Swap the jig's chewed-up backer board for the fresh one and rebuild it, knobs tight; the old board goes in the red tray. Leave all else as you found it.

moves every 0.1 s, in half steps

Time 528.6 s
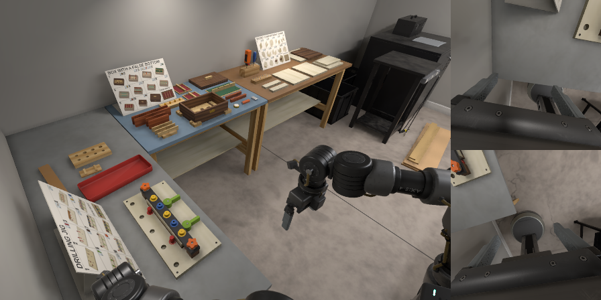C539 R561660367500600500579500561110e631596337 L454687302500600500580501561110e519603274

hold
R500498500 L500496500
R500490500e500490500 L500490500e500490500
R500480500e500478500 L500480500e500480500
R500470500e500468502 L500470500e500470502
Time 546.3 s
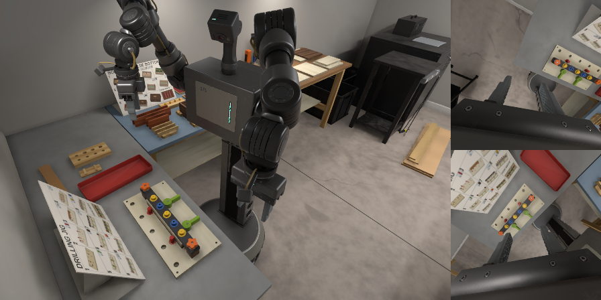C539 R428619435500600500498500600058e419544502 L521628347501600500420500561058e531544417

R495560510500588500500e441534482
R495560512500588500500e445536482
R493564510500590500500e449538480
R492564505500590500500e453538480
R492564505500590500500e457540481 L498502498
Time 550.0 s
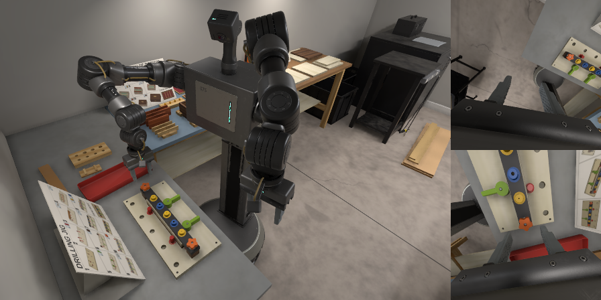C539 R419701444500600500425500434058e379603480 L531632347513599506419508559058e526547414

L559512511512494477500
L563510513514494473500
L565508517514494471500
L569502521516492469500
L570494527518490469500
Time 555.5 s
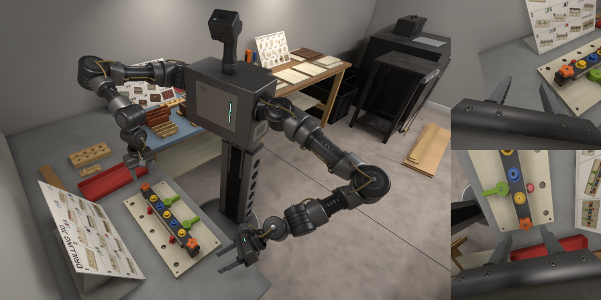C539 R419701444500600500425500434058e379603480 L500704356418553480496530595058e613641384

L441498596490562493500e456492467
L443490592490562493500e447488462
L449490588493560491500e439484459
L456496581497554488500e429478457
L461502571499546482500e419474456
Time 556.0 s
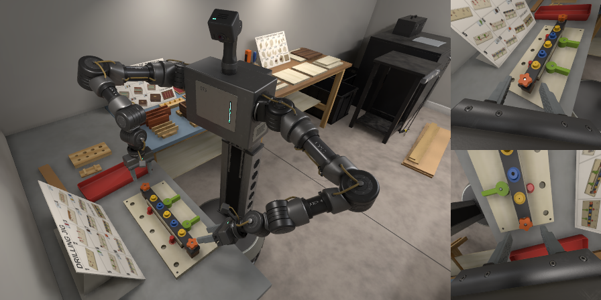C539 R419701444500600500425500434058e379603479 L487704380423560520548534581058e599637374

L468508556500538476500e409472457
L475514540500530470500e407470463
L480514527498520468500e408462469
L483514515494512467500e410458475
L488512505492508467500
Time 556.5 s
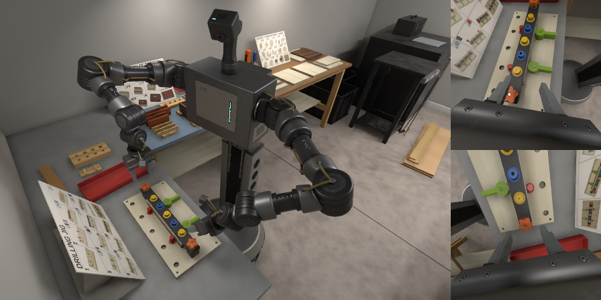C539 R419701444500600500425500434058e379603480 L480707389448578536573519566058e575628365

L490508497490506467500
L494504494488504469500e422460492
L495500490486502473500
L497496486484500475500
L499494482484498475500e433458505
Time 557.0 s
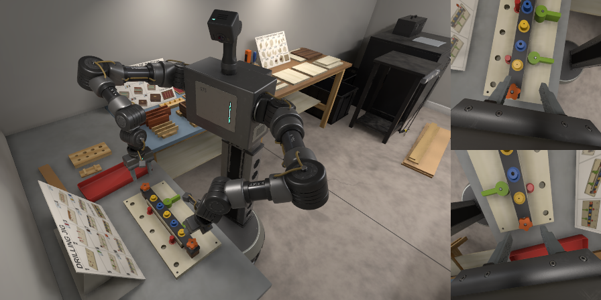C539 R419701444500600500425500434058e379603480 L479708387472592527578505562058e555618363

L499492482484498477500e437456507
L499488482483498481500e445460510
L500488480485498483500
L502486480485498485500
L501486482485498485500
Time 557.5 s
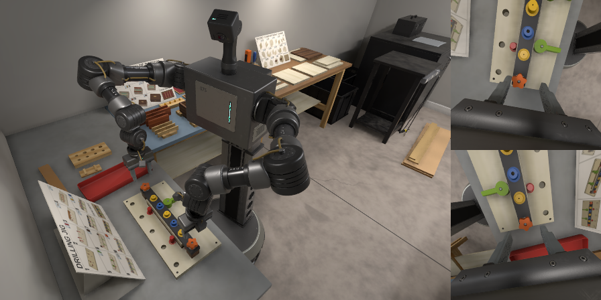C539 R419701444500600500425500434058e379603480 L479705382489599513577500564058e541609365

L499486484487496487500
L499488486489496489500
L501488486489498491500
L501490490490498493500
L503492492494498496500e487484507
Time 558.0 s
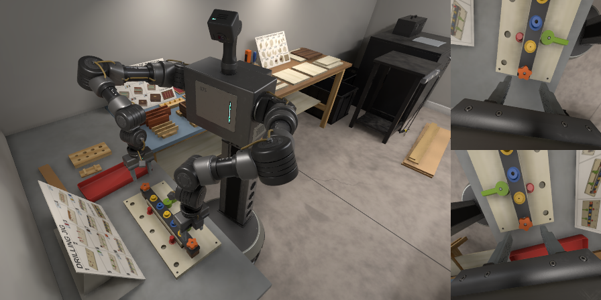C539 R419701444500600500425500434058e379603480 L479702378499600502575500566058e534604368

L500494494496500498500
hold
L500498500498500498500
hold
L500500500
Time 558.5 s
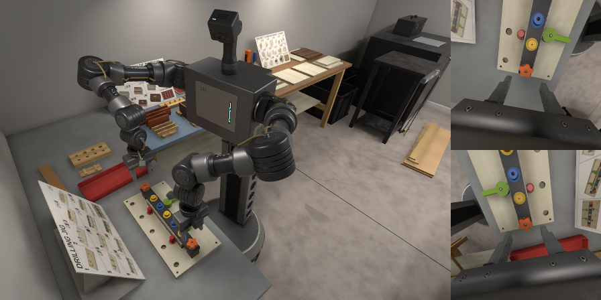C539 R419701444500600500425500434058e379603480 L479701377500600500575500566058e532602369

hold
R500502500500498500500 L500502500500504500500
R500514502500482500500 L500508500500530500500
R500528504500464500500 L500516500500562500500
R498542504500448500500 L498522502500584500500
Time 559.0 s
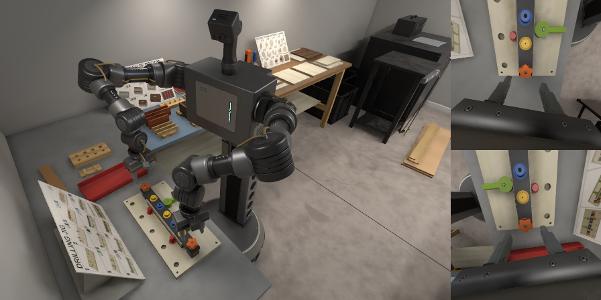C539 R419705444500600500438500421058e379605479 L479703377500600500592500540058e531603369

R498552504500436500500 L498526502500598500500e488500503
R498556506500438500500 L498526500500604500500e490506501
R500552504498448500500 L498524500500604502500e498518496
R500542502498470500500 L500526502500604502500e498518496
R500530500500490500500 L500526500500602500500e496524496
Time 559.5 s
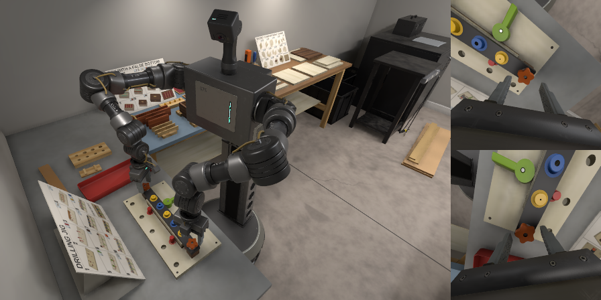C539 R419719445500600500477500403058e379614477 L479711377500600500585500447058e529606369

R500518502 L500528502500604500500e492524497
L498528500500598500500e494520498
L500534500498566500500e494536496
L500538502500528500500
L500526500500508502500
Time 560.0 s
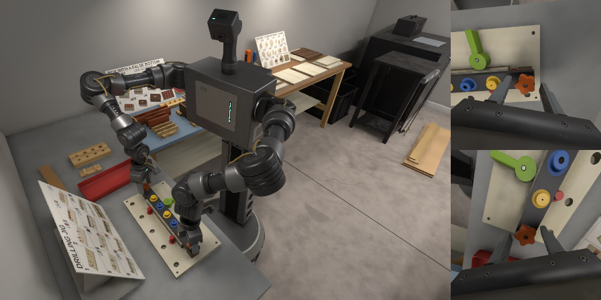C539 R419720445500600500477500403058e379616476 L478720377500600500540500408058e527614368

L500510500
L500500500500500500500
hold
hold
R500500500500500500460 L500500502500500500460
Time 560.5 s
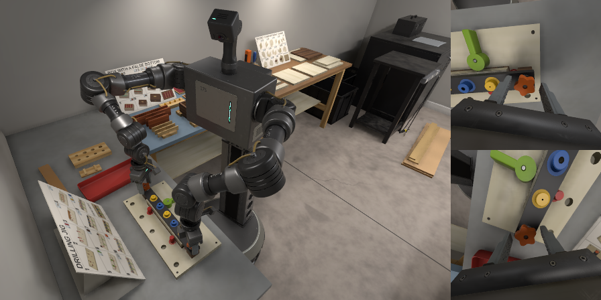C539 R419720445500600500477500403058e379616476 L478720377500600500540500408058e527615368

R500500500500500500460 L500500500500500500460
R500500500500500500460 L500500500500500500460
R500500500500500500460 L500500500500500500460
R500500500500500500490 L502498498500500500490
R500500500500500500490 L502498498498500500490
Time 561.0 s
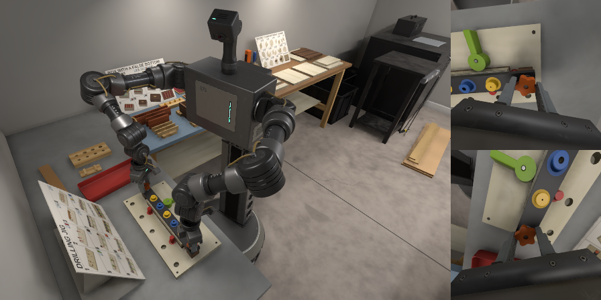C539 R419720445500600500477500403039e379616476 L478720378500600500539500408039e527615368

R500500500500496500490 L502498498498494500490
R500500500500460500500e502490498 L502498498500464500500
R500498500500418500500 L502498498500428500500
R500498500500396500500 L502498498500408500500
R500498500500392500500e511482493 L502498498500404500500
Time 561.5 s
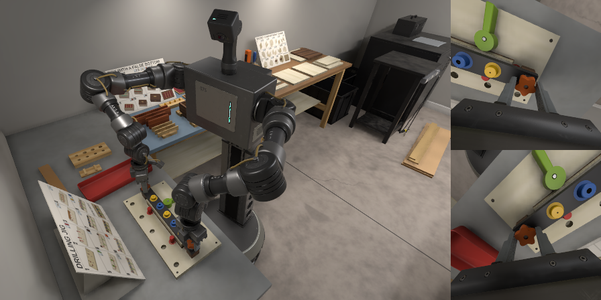C539 R419720445500600500536500407039e380614475 L478720378500600500581500441039e529618367

R500498500500394500500 L502498498500404500500
R500500500500392500500e496504504 L502498498500404500500e506512496
R500498500500392500500 L502498498500404500500
R500498500500392500500 L502498498500404500500
R500498500500392500500 L502498498500404500500
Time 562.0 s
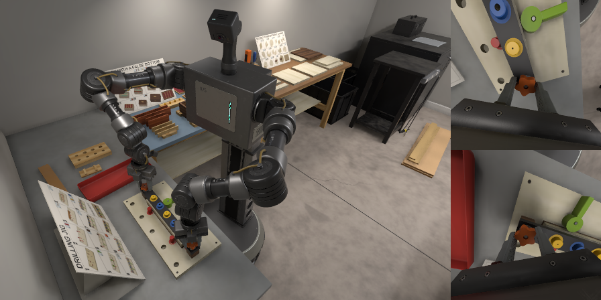C539 R419720445500600500598500481039e381613475 L478720378500600500596500526039e531622366

R498498500500394500500e494506506 L500498498500406500500
R498498500500394500500 L500498498500406500500
R498498500500392500500 L500498498500404500500e504508498
R498498500500394500500 L500498498500406500500
R498498500500394500500e494506506 L500498498500406500500
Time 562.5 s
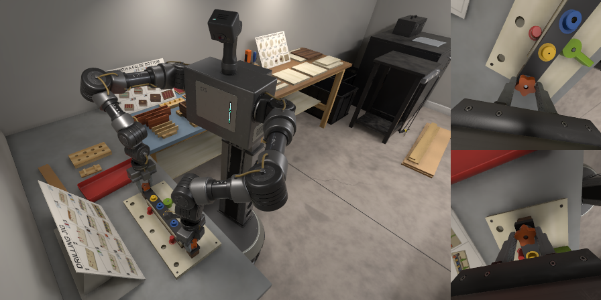C539 R419720445500600500568500573039e381612474 L478720378500600500540500591039e532626366

R498498500500394500500e491508507 L500498498500406500500e502498500
R498498500500394500500 L500498498500406500500e500492498
R498500500500394500500 L500498498500404500500
R498500500500394500500e498502502 L500498498500406502500
R498498500500392500500 L500498498500404502500e508506499
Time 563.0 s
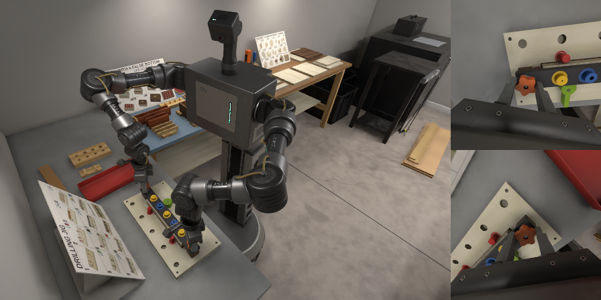C539 R419720445500600500485500599039e381613475 L478720378500600500463500593039e532627366

R498498500500398500500 L500498498500408500500e498490500
R498500500500434500500 L500498496500442500500
R498500500500474500500 L500500496500478500500
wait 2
L500500500
hold
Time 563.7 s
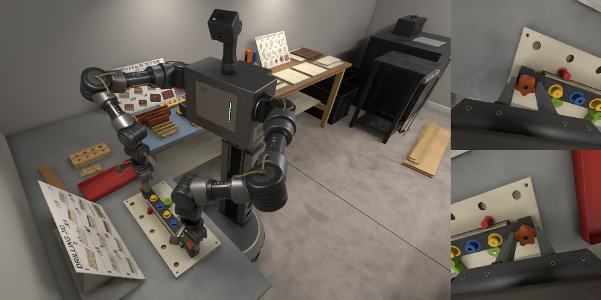C539 R419720445500600500439500579039e381612474 L478720378500600500426500567039e532627366

hold
hold
R498500500500502500511 L500500500500500500511
hold
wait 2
R500498500 L500500500500502500500
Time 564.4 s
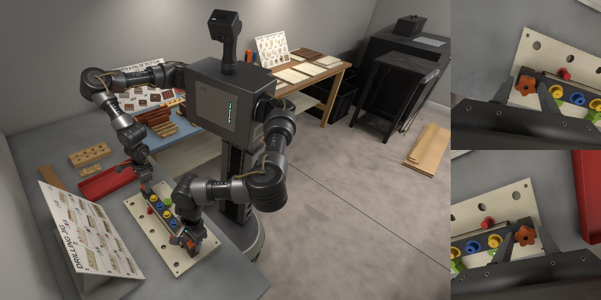C539 R419720445500600500440500580050e381612475 L478720378500600500426500567050e532627366

R500498500500532500500 L500500500500532500500
R500500500500576500500 L500498498500576500500
R500500500500602500500 L500498498500602500500
R502500500500606500500 L500498500500608500500e496480502
R500500502500606500500e498510502 L500500502500608500500
